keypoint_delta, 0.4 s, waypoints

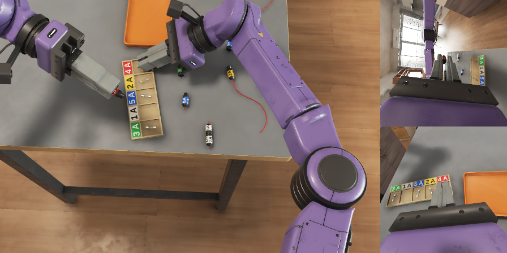R -92 747 433, -85 52 -12, -14 0 99, 4. L -133 605 305, 82 29 -50, -29 95 6, 11. Camera 769, 0 93 36, 100 0 0

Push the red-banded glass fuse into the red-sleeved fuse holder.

R501480496501500498500500507 L500500500503490499497511500
